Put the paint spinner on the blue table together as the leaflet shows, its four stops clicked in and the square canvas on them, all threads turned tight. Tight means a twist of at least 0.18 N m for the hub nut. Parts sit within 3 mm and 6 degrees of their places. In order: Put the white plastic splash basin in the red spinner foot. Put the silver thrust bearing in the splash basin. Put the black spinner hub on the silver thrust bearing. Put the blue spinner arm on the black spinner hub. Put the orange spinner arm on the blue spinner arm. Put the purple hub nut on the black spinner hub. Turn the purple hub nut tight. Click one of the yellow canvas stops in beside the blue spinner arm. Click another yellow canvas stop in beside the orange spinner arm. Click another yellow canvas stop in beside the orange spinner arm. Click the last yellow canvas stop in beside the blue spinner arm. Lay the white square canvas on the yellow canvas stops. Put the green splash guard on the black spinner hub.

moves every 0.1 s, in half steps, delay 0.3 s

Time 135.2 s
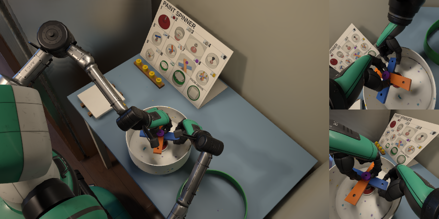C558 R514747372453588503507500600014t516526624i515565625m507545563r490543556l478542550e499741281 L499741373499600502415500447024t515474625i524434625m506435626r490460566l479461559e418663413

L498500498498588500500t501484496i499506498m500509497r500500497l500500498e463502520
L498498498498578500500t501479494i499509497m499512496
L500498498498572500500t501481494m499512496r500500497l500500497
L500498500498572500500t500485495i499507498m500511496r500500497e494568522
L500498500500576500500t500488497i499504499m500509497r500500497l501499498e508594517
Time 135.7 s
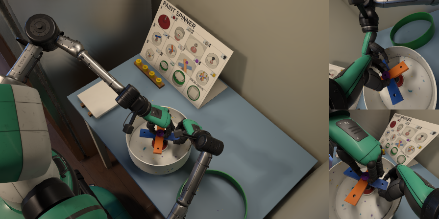C558 R514747372453588503507500600014t516526624i515565625m507545563r490543556l478542550e499741281 L499741373499600502404498527021t516471624i524435625m506435625r490460564l479461558e407666421

L500498500500582502500r500500497l501499498e518600507
L500498500500590502500r500500497l500499498
L500498500498598502500t499486496i499505499l500500498
L500498500498602502500t499484495i499506499m500510496r500499498l500500498e571526457
L500498500500602502500t499482494i499507498l500499498
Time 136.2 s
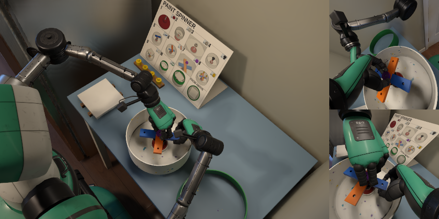C558 R514747372453588503507500600014t515526624i515565625m507545563r490543556l478542550e499741281 L499741373499600503446497584021t516472624i524436625m506436626r490460559l479459554e411687423

L500498498500600502500t499481494m500511496r499499499e582500434
L500498498500600502500r499499499l500499499e579488426
L500498500502602502500
L500498500504602501500
L500498500504602501500r500498499e556482417
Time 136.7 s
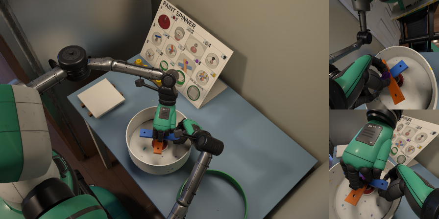C558 R514747372453588503507500600014t515526624i515565625m507545563r490543556l478542550e499741281 L499741373499600501536500593020t516472624i524437625m506436625r490459557l478458552e430690408

L500498500502582502500e540474435
L500498500504544501500
Lt497480494
hold
hold
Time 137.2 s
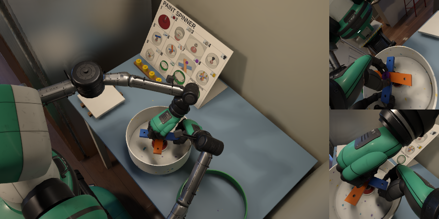C558 R514747372453588503507500600014t516526624i515565625m507545563r490543556l478542550e499741281 L499741373499600500590501544020t517472624i524437625m506437625r490457556l478458551e443687391

Lt498489497i499503499m500505498
L500498500504492499500t500499500i500501500m500501500
L500498500504456499500t500501500i500499500m500499500
L500498500504420497500t500501500i500498500m500498500e460502563
L500500502502402498500t501501500i500497500m500498500
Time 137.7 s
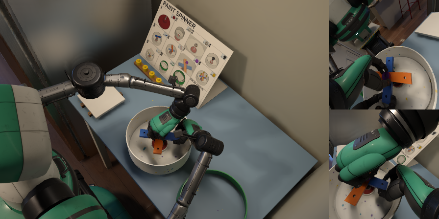C558 R514747372453588503507500600014t516526624i515565625m507545563r490543556l478542550e499741281 L499741373499600501589501545022t516474625i524437625m506436626r490457556l478458551e443687391

L499500504502398498500t501501500i500497500m500497500e432500586
L498500502502396498500t500505499i500493500m500492499r500501502l500501501
L498498502501396496500r500500504l500500503e416492579
L500500502499398496500t499503500m501495500r500501504l500501504
L500500502499398496500r500502506e421472553
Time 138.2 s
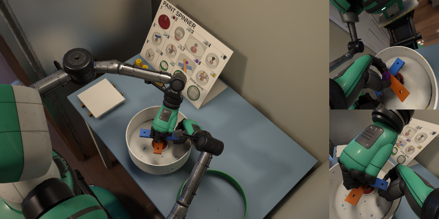C558 R514747372453588503507500600014t516526624i515565625m507545563r490543556l478542550e499741281 L499741373498600503526498597031t517477625i524432625m506432625r490457556l478458551e429688410

L500502500501398496500t499499500i500499500r500502505l501502505
L498500500501400496500i500499501r500501504l501502503
L498500500499410496500l501501503e457430511
L500500500499422496500r500500502
L500500502501428496500r500500501e492414479
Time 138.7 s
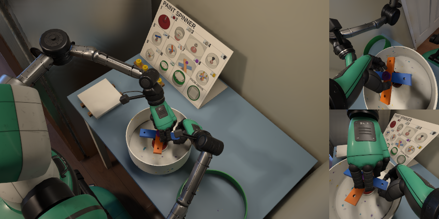C558 R514747372453588503507500600014t515526624i515565625m507545563r490543556l478542550e499741281 L499741373498600503437497578038t515480624i524427625m507427625r490460564l479461558e410680423

L500498500502430498500l500500501e499426476
L498500498500430498500e509470484
L500502498500424498500e514516499
L502500502502412498500
L503500504502402498500
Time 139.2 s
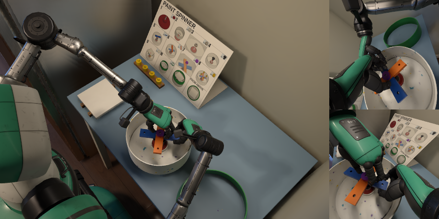C558 R514747372453588503507500600014t515526624i515565625m507545563r490543556l478542550e499741281 L498741373499600502402498520038t515480624i524427626m507427625r490460566l479461560e407662419

L502496500502398498500
L502498498502414500500
L500500500502452500500
hold
L498500502
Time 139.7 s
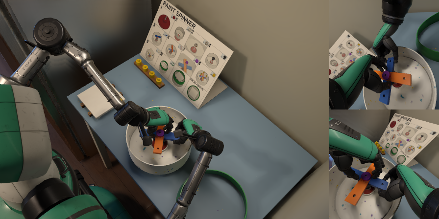C558 R514747372453588503507500600014t516526624i515565625m507545563r490543556l478542550e499741281 L499740373500600502420501440038t515479624i524427626m507427625r490460566l479461560e419664413

hold
Lt500499500i500502500m500501500
Lt500495500i500506500m500505500
L500500500500502500500i500506500
L500500500t500496500i500506500m500505500
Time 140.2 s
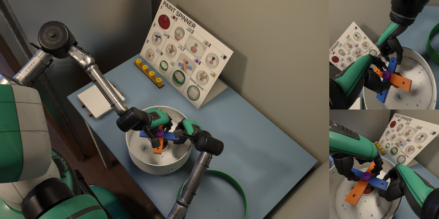C558 R514747372453588503507500600014t515526624i515565625m507545563r490543556l478542550e499741281 L499741373499600502424501435037t515479624i524427626m507427625r490460566l479461560e421664412

Lt500496500i500506500m500505500
L500500500500502500500t500496500i500502500m500505500
L500500500500504500500t500496500m500503500e496494501
L500500498500532502500t500496499i499505499m500503499e479494515
L498500498498570502500t501489497i499509498m500506498r500500497l500500498
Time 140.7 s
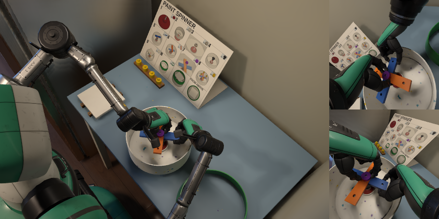C558 R514747372453588503507500600014t515526624i515565625m507545563r490543556l478542550e499741281 L499741373500600502423501436024t515473624i524434626m507434626r490460566l479461560e421664412

L498500500498592502500t501486496i499510497m499508497l501500497e438512546
L496500501498598502500t500485495m499508496r500500497
L498500500498592500500t500483495i498510497m499509496r500500497l501499497e458502523
L500500500498580500500m500510496r500500497
L500498500500574500500r500500497l500500498
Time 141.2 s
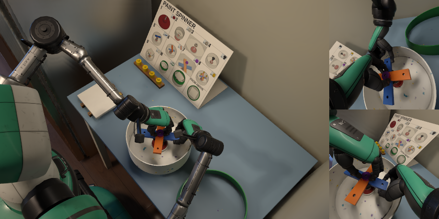C558 R514747372453588503507500600014t516526624i515565625m507545563r490543556l478542550e499741281 L499741373498600502400498492020t516471624i524437626m506435625r490460563l479461557e410666419

L500498500498572500500t499483495r500500497l500500498e490562522
L500498502498574500500l500500498e500588520
L500498502498578500500e514598509
L500500502500588502500m500509496r500499498l500499498
L500500502500596502500
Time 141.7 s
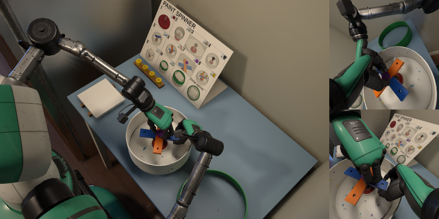C558 R514747372453588503507500600014t516526624i515565625m507545563r490543556l478542550e499741281 L499741373499600502419498559020t516471624i523437625m506435625r490460559l479460553e407677424

L500498500500600502500
L500498500498602502500t499482494i499509497r499499499l500499499
L502498500500602502500e583506438
L502498500500602502500e583488428
L502498500503602504500m500508497r500498499
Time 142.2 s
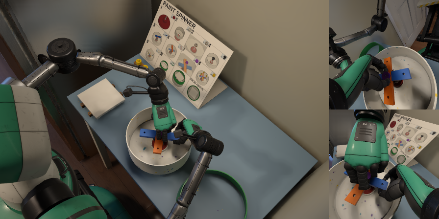C558 R514747372453588503507500600014t516526624i515565625m507545563r490543556l478542550e499741281 L498741373499600502494498600020t516472624i524438625m506435625r490459557l478459551e420691417

L502498500503602504500e572484412
L500498498502602502500
L500498498504592501500e546480427
Rt500520494 L500498498504556501500
L500498500504520501500
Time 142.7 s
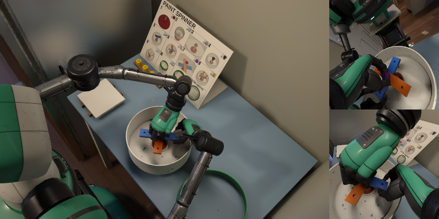C558 R514747372453588503507500600014t516526624i515565625m507545563r490543556l478542550e499741281 L498741373500600500577500564020t516472624i524438625m506436625r490457556l478458551e439689397

L500498500
hold
Lt498486496i499505498m500505498
Lt499496499i500501499m500502499
L500498498502490500500t500501500i500499500m500499500
L500498498504454499500t500501500i500499500m500499500e482498532
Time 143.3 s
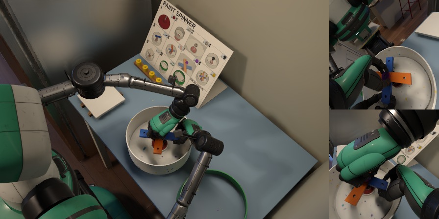C558 R514747372453588503507500600014t515526624i515565625m507545563r490543556l478542550e499741281 L498741373499600501590501543020t516472624i524438625m506436625r490457556l478458551e443687391

L500498500504418497500t500501500i500498500m500498500
L500498502502402498500t500501500i500498500m500497500e445502579
L500498502500398498500t500505499i500492500m500494500r500501502l500501501
L498500502500398498500t500506499i500491500m500494500r500502504l500501504e425496581
L498500500502398498500t499504500r500503505l500501503
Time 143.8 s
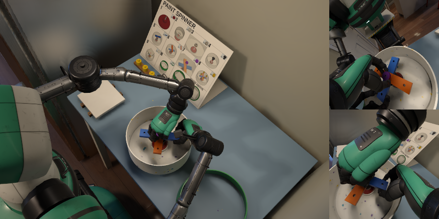C558 R514747372453588504507500600014t515526624i515565625m507545563r490543556l478542550e499741281 L499741373499600502558499581027t516476625i524435625m506433625r490457556l478458551e436688402

L500498500502396498500t500500501r500501506l501501505
L500500502499396496500e421472553
L500500502499398496500t500499500m500499500r500499503l500500503
L500498500501402496500r500500502l500500502
L500500498501412496500r500500502e459424509
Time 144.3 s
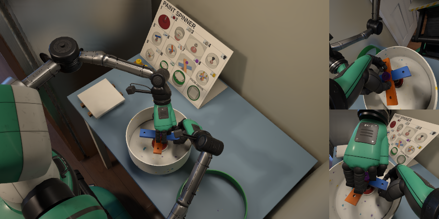C558 R514747372453588503507500600014t515526624i515565625m507545563r490543556l478542550e499741281 L499741373498600502468497595038t515480625i524426625m506427625r490459563l479460557e416685420

L500500500499422496500
L500500502500428498500r500501501l501500501
L500500500502430498500
L500500500502430498500l500501501e507472486
L500498500500424498500e513520501
